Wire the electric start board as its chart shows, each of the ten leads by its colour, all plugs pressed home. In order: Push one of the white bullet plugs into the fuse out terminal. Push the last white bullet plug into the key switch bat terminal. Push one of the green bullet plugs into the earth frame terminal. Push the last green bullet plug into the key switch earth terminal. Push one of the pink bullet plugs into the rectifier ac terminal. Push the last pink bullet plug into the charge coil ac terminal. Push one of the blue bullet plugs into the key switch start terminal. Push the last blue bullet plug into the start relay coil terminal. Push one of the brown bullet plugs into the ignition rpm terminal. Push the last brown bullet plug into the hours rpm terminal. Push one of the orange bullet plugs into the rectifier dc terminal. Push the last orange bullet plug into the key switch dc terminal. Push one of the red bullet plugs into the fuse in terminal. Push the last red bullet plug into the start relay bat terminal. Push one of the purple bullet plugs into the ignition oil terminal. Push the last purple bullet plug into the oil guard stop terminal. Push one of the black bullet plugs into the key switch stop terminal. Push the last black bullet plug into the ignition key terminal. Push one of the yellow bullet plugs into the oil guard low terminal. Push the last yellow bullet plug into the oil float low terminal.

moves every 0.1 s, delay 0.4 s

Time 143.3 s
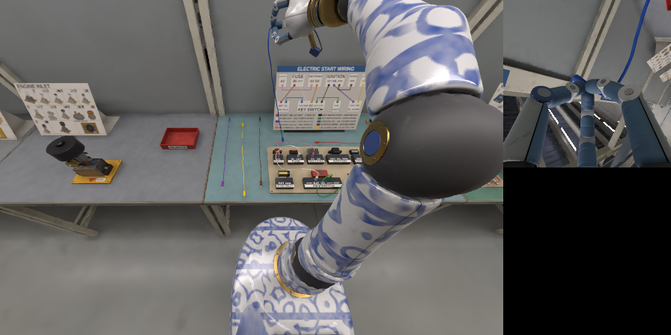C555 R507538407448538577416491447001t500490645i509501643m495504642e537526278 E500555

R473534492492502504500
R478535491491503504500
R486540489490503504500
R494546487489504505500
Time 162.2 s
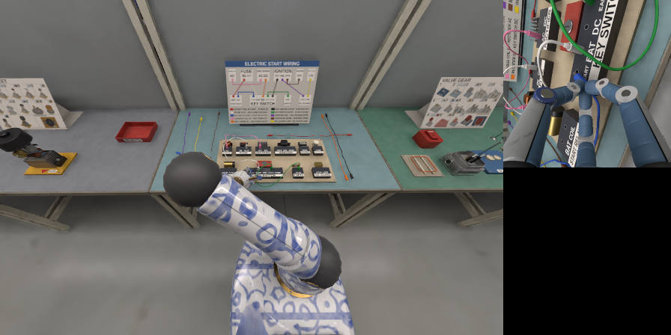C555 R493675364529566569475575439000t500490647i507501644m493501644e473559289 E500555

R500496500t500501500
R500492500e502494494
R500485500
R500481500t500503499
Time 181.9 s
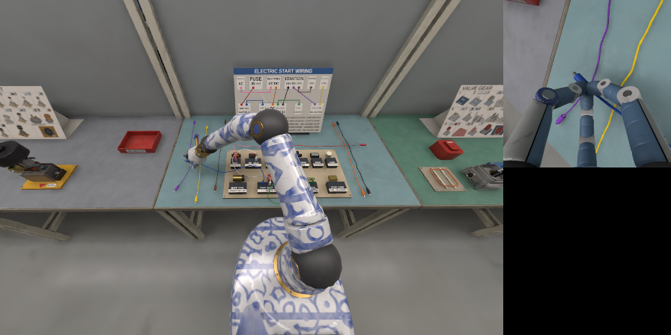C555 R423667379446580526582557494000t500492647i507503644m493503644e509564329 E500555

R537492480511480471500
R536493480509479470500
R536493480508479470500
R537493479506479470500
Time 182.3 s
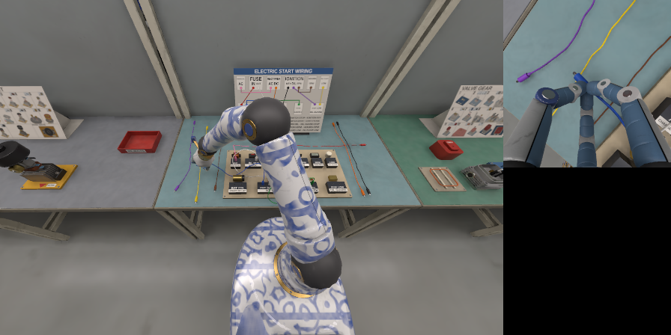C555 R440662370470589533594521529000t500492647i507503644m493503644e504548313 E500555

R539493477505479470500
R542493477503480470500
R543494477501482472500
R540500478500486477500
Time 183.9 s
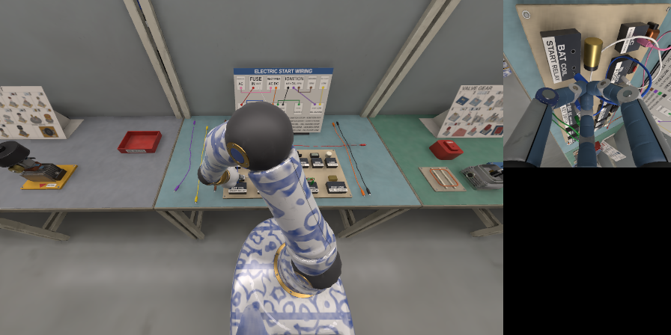C555 R480660350525586545541449575000t500492647i507503644m493503644e500538294 E500555

R502510505
R503508503501500500500
R504505502
R504504502
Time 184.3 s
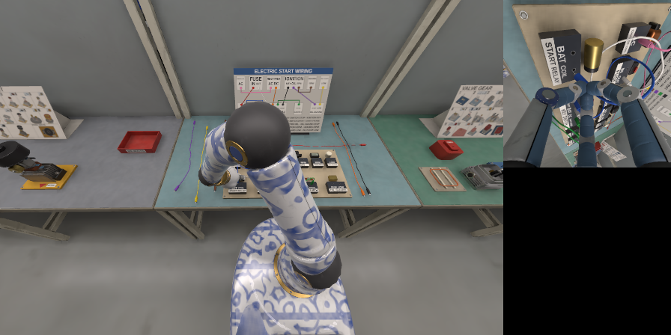C555 R481663351525585546542447574000t500492647i507503644m493503644e499540296 E500555

R504504502
R504504501
R504504501
R505504501
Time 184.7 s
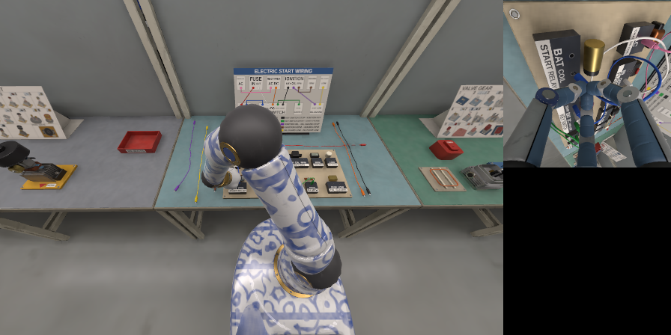C555 R482666352525585547542447574000t500492647i507503644m493503644e497542297 E500555

R505504501
R502503498
R498502495499500500500
R496502493
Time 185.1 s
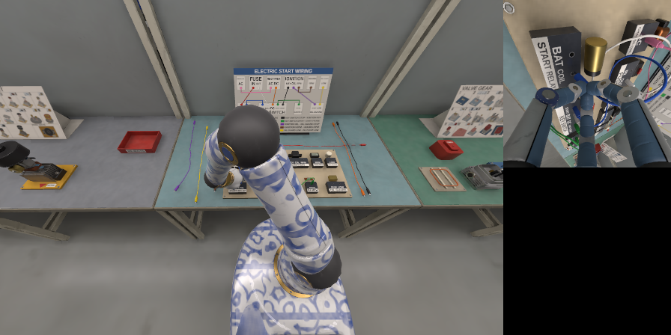C555 R484668353525585547542447574000t500492647i507503644m493503644e497542298 E500555

R496502493499500501500t500498500
R498502495499500501500
Rt500499500i485494490
hold
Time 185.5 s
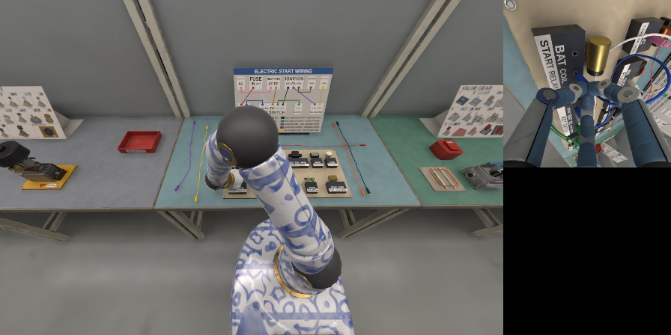C555 R484668351525585546542447574000t500494646i507504644m493504644e496543298 E500555

Rm516494489
hold
R500505500
R500509500
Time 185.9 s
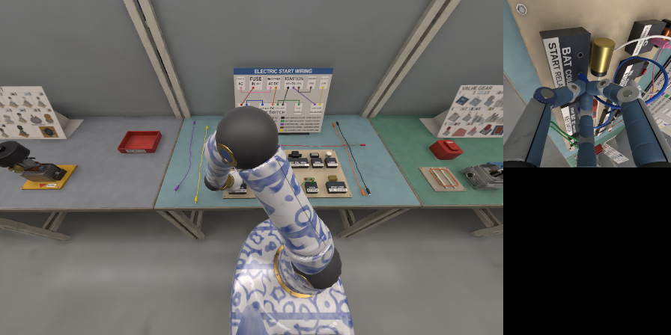C555 R483668350525585546542448574000t500491647i507502644m493503644e496542297 E500555

R499510500499500500500
R499510500
R500509499
R500508498
hold
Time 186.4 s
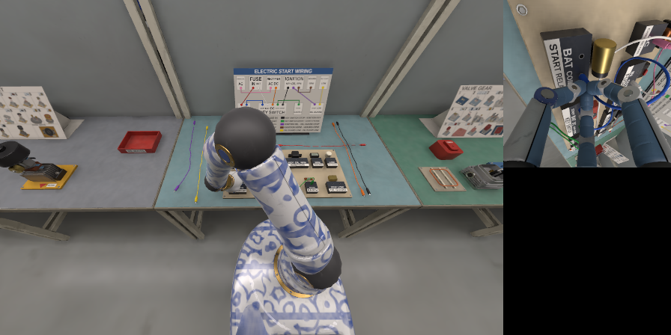C555 R483670350525585546542448574001t500491647i508503644m493503643e495544298 E500555

R500507500
R500504501
R501500501
R501496502
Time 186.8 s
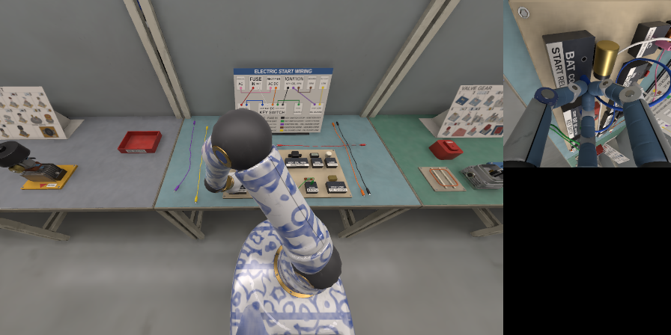C555 R483671350525585546542447574002t500492647i508506644m493506644e494544298 E500555

R501493501i484495491
R500493500i485497491m516495490
R500496500
hold
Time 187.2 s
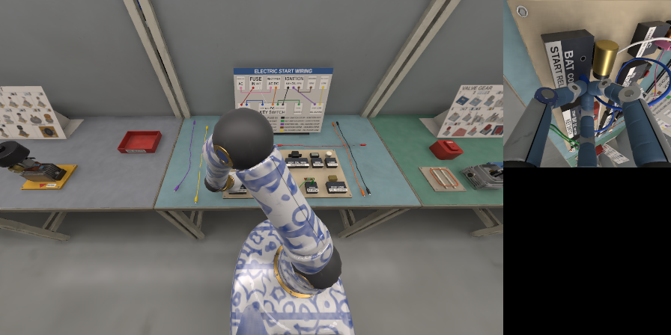C555 R483670350525585546542448574001t500491647i508503644m493503643e495543298 E500555

hold
Ri506504501m496503500
Ri509505501m491505501
Ri509505501m492504500
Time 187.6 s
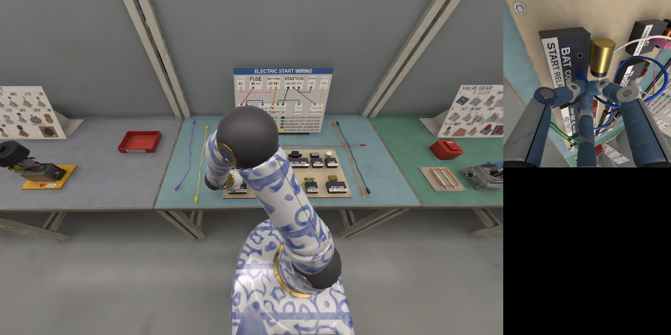C555 R484669351525586545542448575000t500490647i507501643m494502643e496543298 E500555

Ri504504502m493504503
Ri499501502m499502503
Ri497500502m501500503
hold
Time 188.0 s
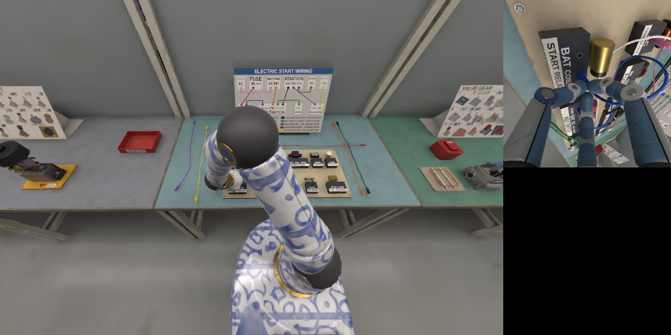C555 R484669351525586545542448575009t500492647i515506644m488506643e496542298 E500555

hold
Ri499500500m501500500
hold
hold
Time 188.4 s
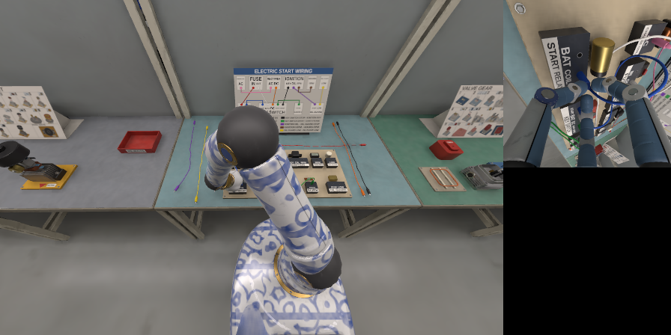C555 R484669351525586545542448575009t500492647i513506646m487507646e496542298 E500555

R499496499
R499492497
R497485495
R495479493498500500500
R492476494488497498500
R490476495477493497500
R490480498469489497500
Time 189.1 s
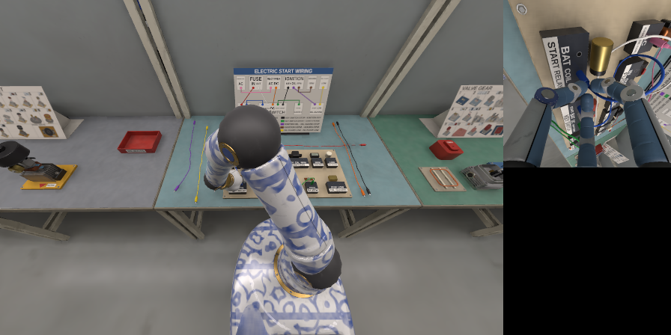C555 R483666350525586545542448575008t500492647i512506646m488507646e498540296 E500555

R489485498465488499500
R488488499466489501500
R489489499469490502500
R491491499477492502500
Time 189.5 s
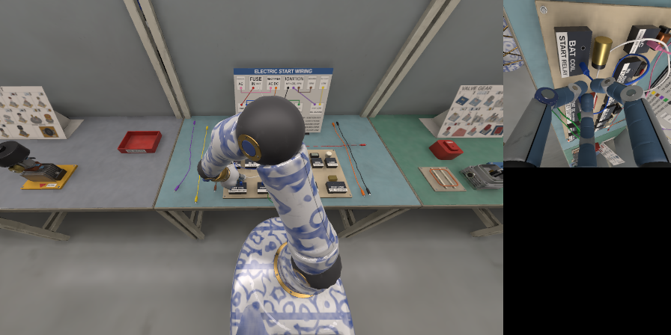C555 R479656346525594523533470590008t500492647i512507646m488507646e508537299 E500555

R494494499486495502500
R497497499493498501500
hold
hold
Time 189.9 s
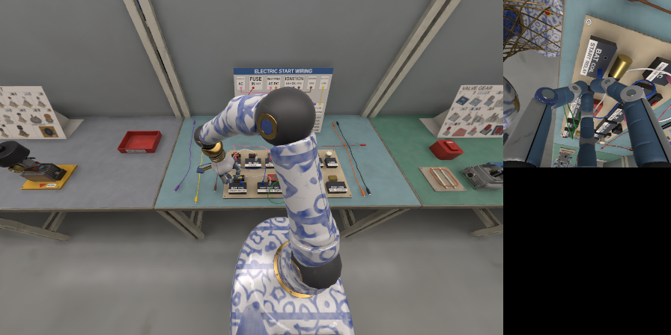C555 R475651344523596488520508598008t500492647i512507646m488507646e512544312 E500555

hold
B501500500
B505502500
B514504500
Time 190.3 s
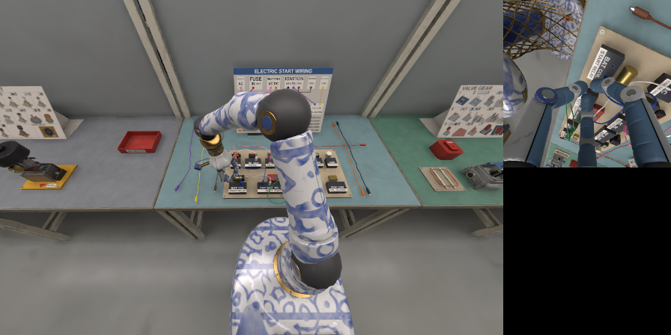C555 R473650344523595480517517597008t500492647i512507646m488507646e512545314 E500555

B523506500
B530508501
B535509501
B538509501
B539510500
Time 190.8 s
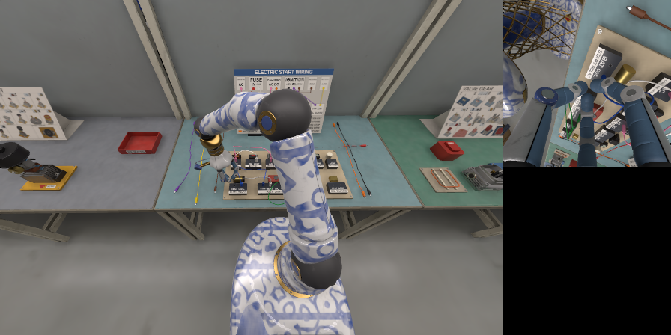C555 R474650344523595480517516597008t500492647i512507646m488507646e512545316 E500555

B534509500
B529508501
B521505501
B512503500
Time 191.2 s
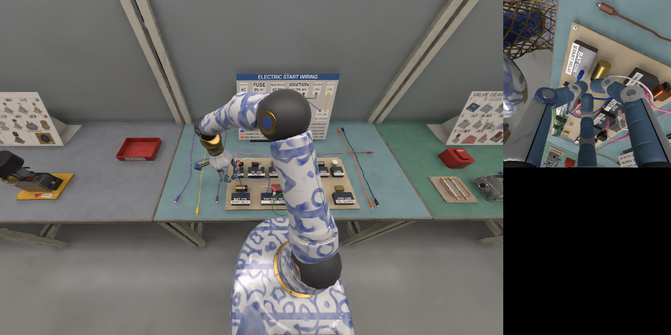C555 R473650344523595480517517597008t500492647i512507646m488507646e512545316 E500555

hold
hold
hold
hold
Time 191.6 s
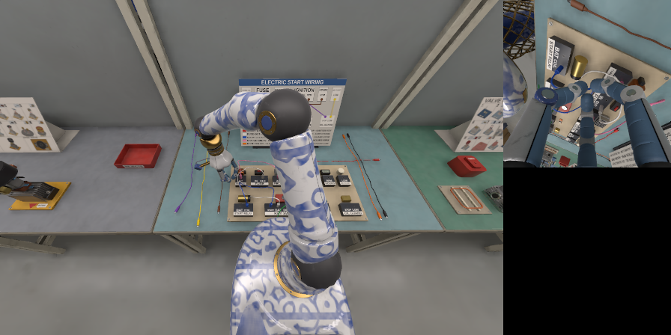C555 R474650344523595480517517597008t500492647i512507646m488507646e512545314 E500555

hold
R499500499
R496505497499500500500
R492510495497499501500
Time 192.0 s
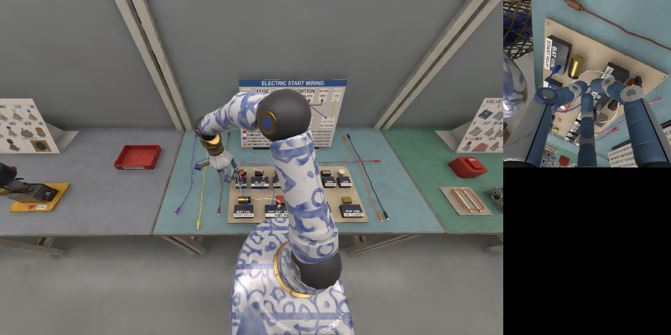C555 R474650344523595480517517597008t500492647i512507646m488507646e512545314 E500555

R487517492488495502500
R482523490478492504500
R480526490471491507500
R481527490468490509500
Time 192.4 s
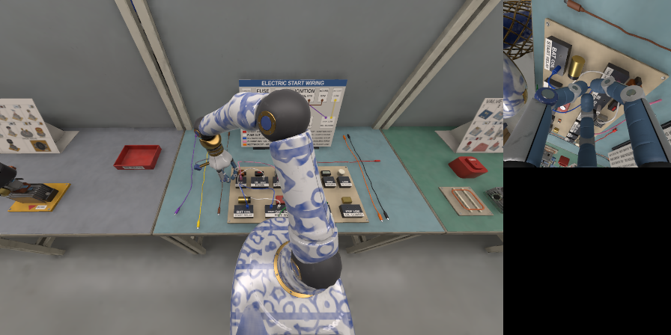C555 R472652343522595478516519597008t500492647i512507646m488507646e511547315 E500555

R482529490467490511500
R483532490469492511500
R487533492478495508500
R492530495489497504500
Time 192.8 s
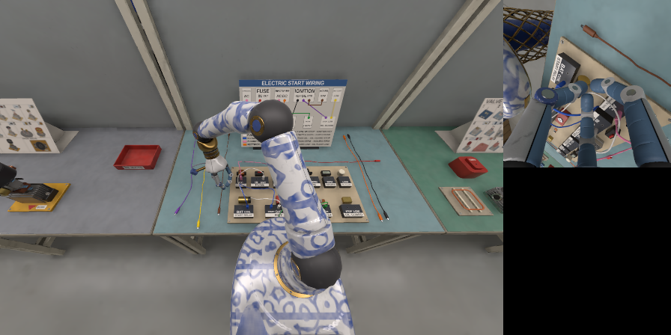C555 R465660338520585451504550587008t500492647i512507646m488507646e507567331 E500555

R497521497496499502500
R500513499
hold
R500501500
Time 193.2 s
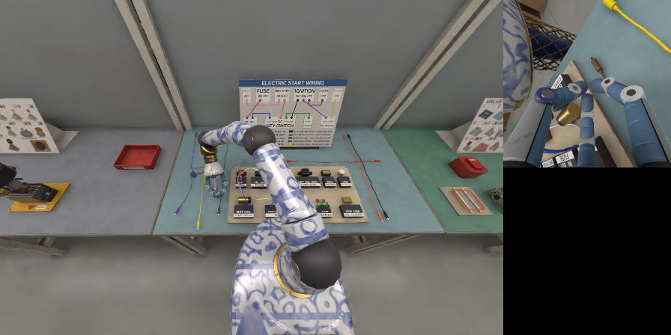C555 R458673334518563424487578562008t500492647i512507646m488507646e502593338 E500555

hold
hold
R501501498
R501502495
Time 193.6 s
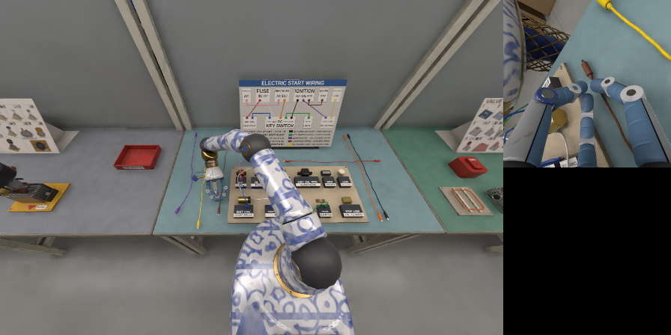C555 R458678334517562423486579560008t500492647i512507646m488507646e501596339 E500555

R502505490
R503507487
R504509485
R503510485500501500500
R502510489
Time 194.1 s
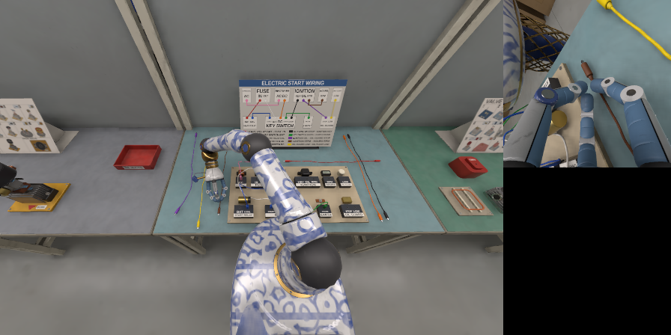C555 R458679332517562423486579560008t500492647i512507646m488507646e502595339 E500555

R501509495e503505502
R501507498
R501505498i500503501m500502501
Ri500506503m499506503
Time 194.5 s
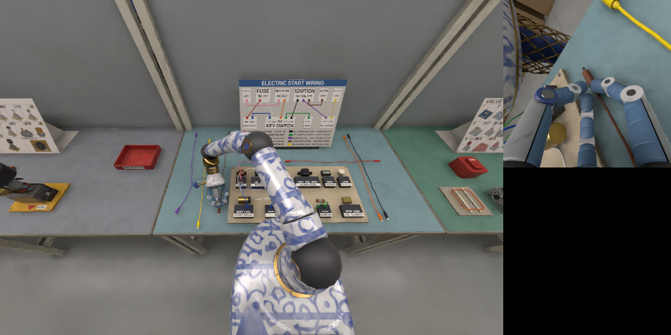C555 R460683326517562423487579560008t500492647i512507646m488507646e503594339 E500555

R501504498t500503499i500510503m499509504
Rt500504498i500513504m498512504
Rt500505498i500516503m497516504
Rt500505498i489504498m509504498
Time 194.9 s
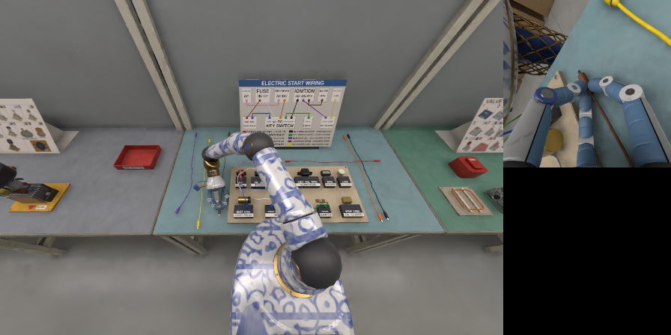C555 R460684325517562423487579560006t500491647i512503646m489503646e503595340 E500555

Ri481496489m518496490
hold
Rt500503498i484498491m515498491
Ri486498493m514499493
Rm514500493
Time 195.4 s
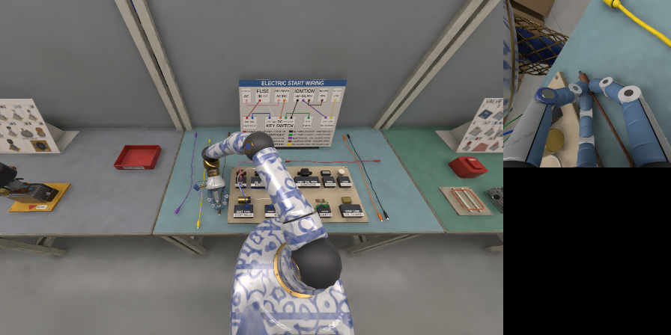C555 R459684325516562423487579560003t500493646i510504646m490504646e503595340 E500555

Rt500506498
hold
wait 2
R501502498
R501499498
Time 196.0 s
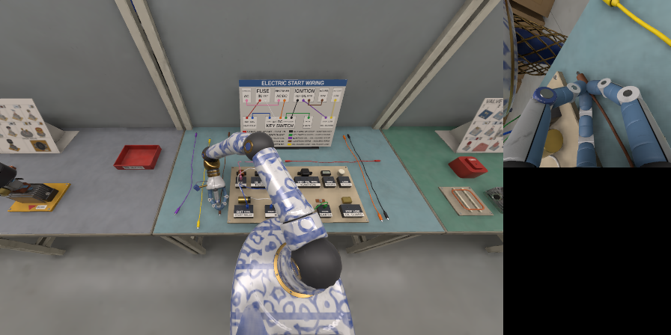C555 R460684325516562423487579560002t500491647i508503645m491503645e503595340 E500555

R501494499
R500488500t500499500
R500480503502501499500i486496492
R500474505504502497500t500497500
R500469507507503496500i485496491
R500466508509504496500i484497491
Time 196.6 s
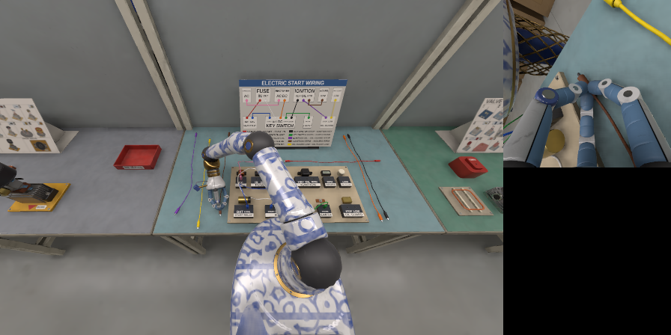C555 R460682325517562423487579560002t500493646i508505646m492505645e504592339 E500555

R500462509511505495500t500501501i483497491m514497493
R500457510512506495500t500502500i483497490
R500452511514508495500
R500447513516510494500
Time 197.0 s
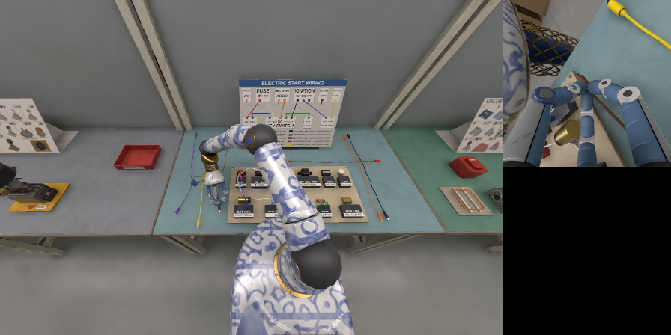C555 R460671327517567428492574567003t500490646i508504645m492505645e506580336 E500555

R500446515519512493500e509456470
R500445517522514493500e509458466
R500444518524515493500t500502499i483497490
R499445517525516494500t500503499
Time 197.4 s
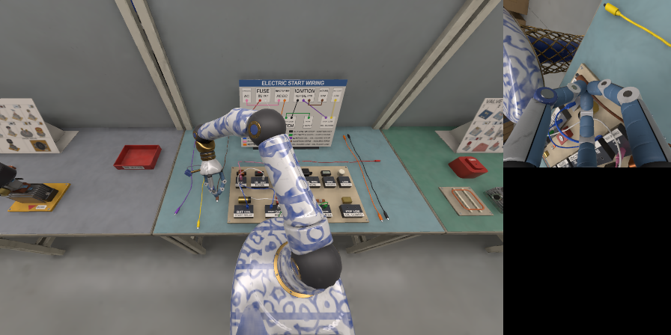C555 R460650333515581443507556582002t500491647i508504645m491505645e508560327 E500555

R498447517526517496500t500504499
R498449518526518497500t500504498i482496489
R498450518526519499500t500504498
R498451518527519501500
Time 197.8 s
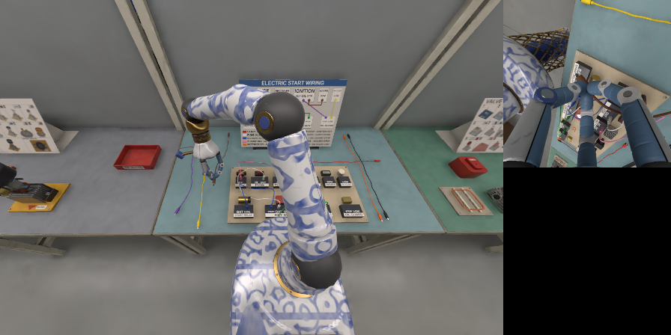C555 R460629341513593467528528592002t500491647i508505645m491505645e512543311 E500555

R498451518527518503500
R498451519527518504500
R498452520527518506500
R497453520527518508500
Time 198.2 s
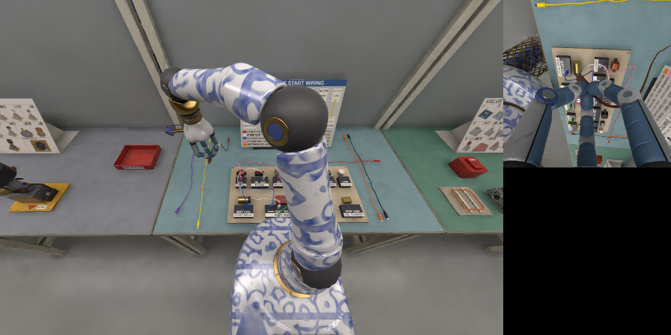C555 R459608349511599501553493584002t500492647i507505645m491505646e514534295 E500555

R497452520527517509500t500499500
R497452521526515510500
R497451522525514511500i484495489
R497450523525513512500
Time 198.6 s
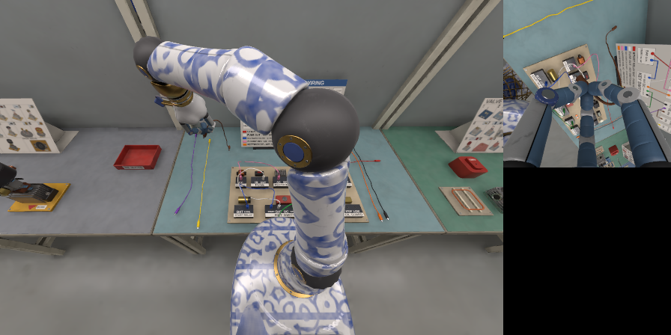C555 R458587359509592537575469558000t500493646i505505644m493504645e517529285 E500555

R497451523523512512500t500501500m514499493
R497454521521510512500t500502500m514500493
R497460519518508510500
R498465517516506509500
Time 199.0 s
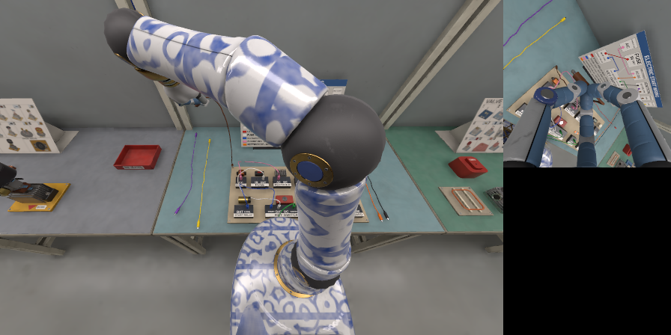C555 R456562370507572570592468523000t500491647i504506644m492503645e518528280 E500555

R497471515514505508500
R498474514512504507500
R498476512510503505500
R499478511508502504500
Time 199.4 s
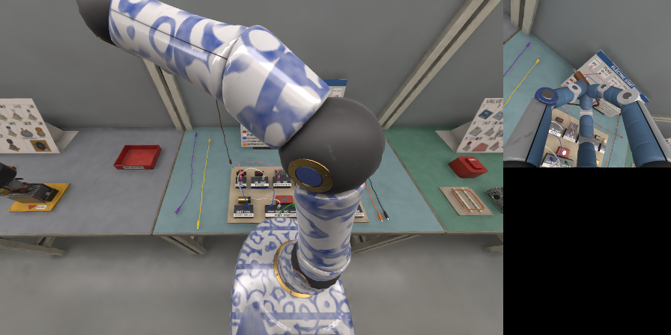C555 R455546378507554584598479505000t500492647i504506643m492503645e516528280 E500555

R499483508506501504500
R499490505504501502500
R500495502
hold
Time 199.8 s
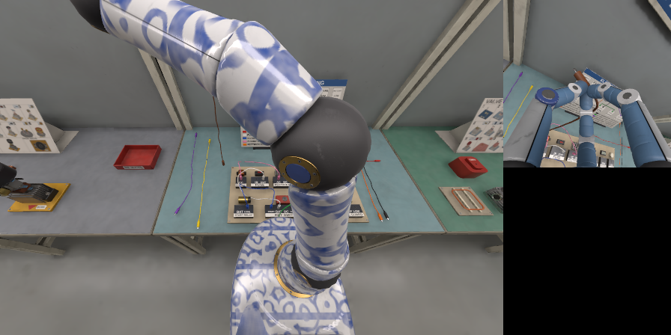C555 R454533384507540591599490497000t500492647i504506643m492503645e514529282 E500555

hold
R500500500
hold
hold
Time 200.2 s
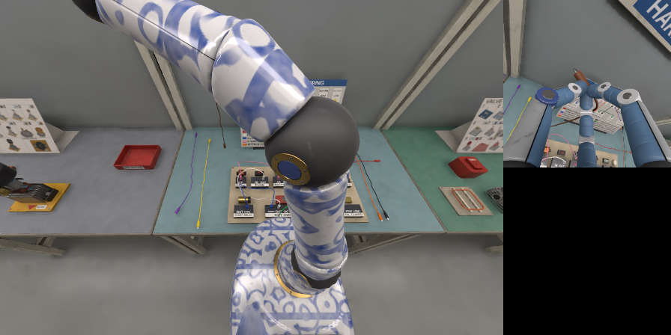C555 R454530385508537592600492495000t500492647i504506643m491503645e513530283 E500555

hold
hold
hold
hold
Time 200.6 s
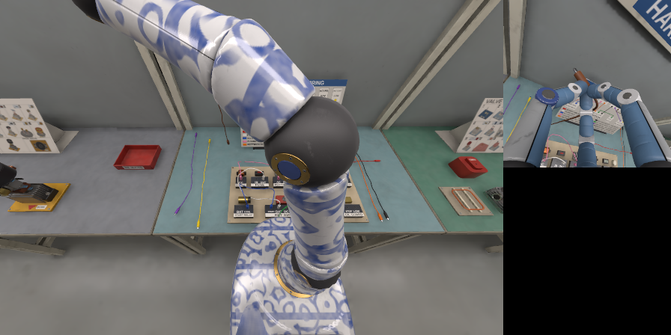C555 R454530386507537593600491495000t500492647i503506643m491503645e513530283 E500555

hold
hold
hold
hold
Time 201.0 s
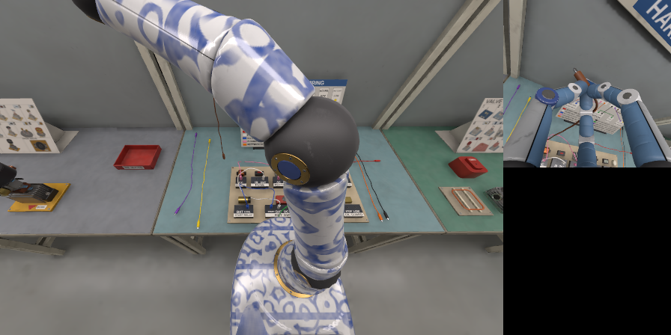C555 R454530386507537593600491495000t500492647i503506643m491503645e513530283 E500555

hold
hold
hold
hold
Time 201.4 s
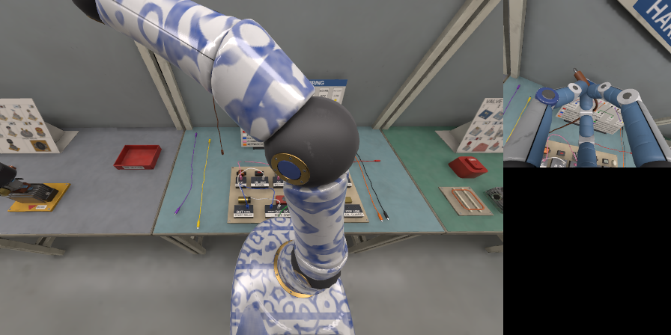C555 R454530386507537593600491495000t500492647i503506643m491503645e513530283 E500555

B500497500
B499490500
B498480500
B497470500
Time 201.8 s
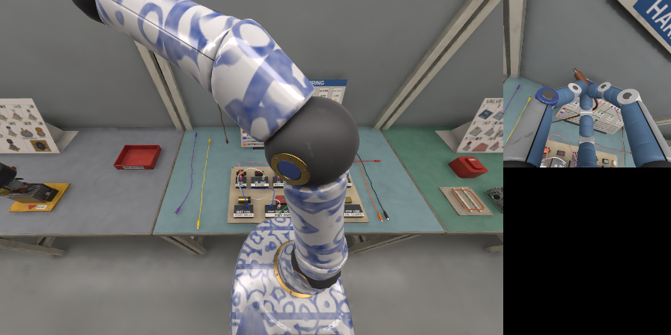C555 R454530386507537593600491495000t500492647i503506643m491503645e513530283 E500555

B497462500
B496456501
B495450501
B495447500
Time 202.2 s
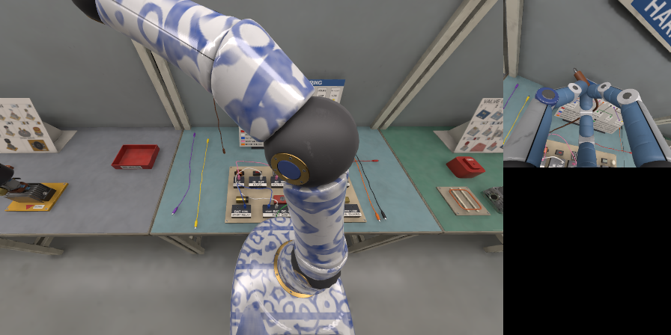C555 R454530386508537592600491495000t500492647i503506643m491503645e514530283 E500555

B495445500
B495444501
B495445501
B495449500
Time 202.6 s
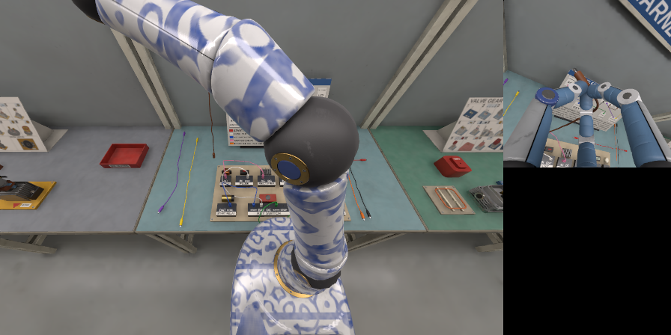C555 R454530386508537593600491495000t500492647i503506643m491503645e516530283 E500555

B495455500
B496462500
B497469500
B498479500
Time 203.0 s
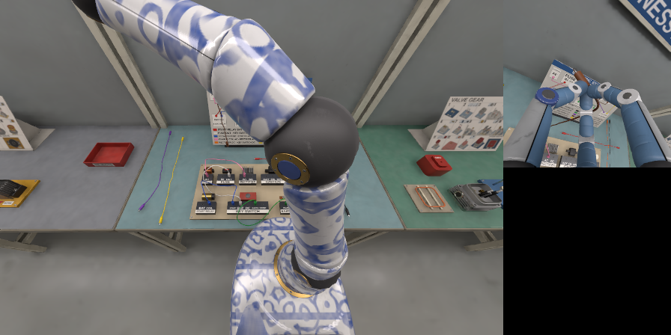C555 R454530386507537593600492495000t500492647i503506643m491503645e513530283 E500555

B499489500
hold
hold
hold
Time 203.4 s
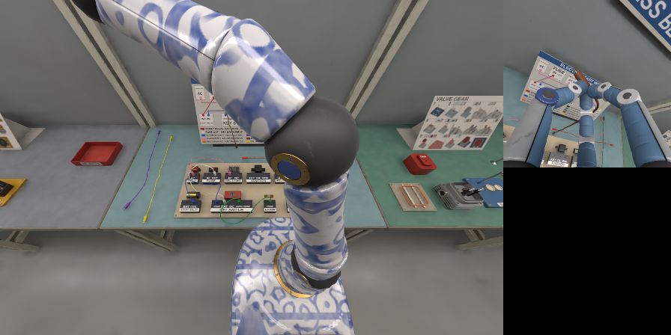C555 R454530386507537593600492495000t500492647i503506643m491503645e513530283 E500555

hold
hold
hold
hold
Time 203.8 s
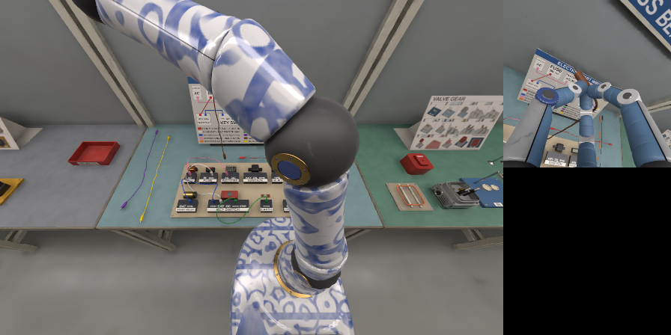C555 R454530386507537592600491495000t500492647i503506643m491503645e513530283 E500555

hold
hold
hold
hold
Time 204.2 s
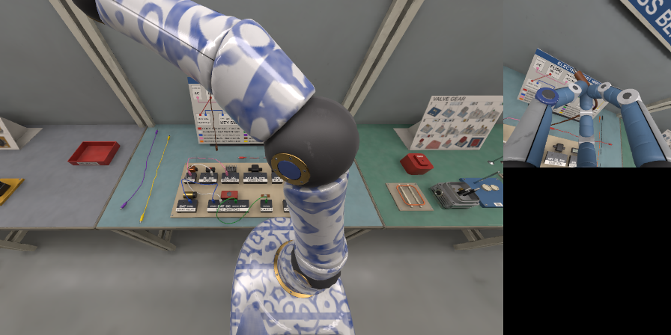C555 R454530386507537593600491495000t500492647i503506643m491503645e513530283 E500555

hold
hold
hold
hold
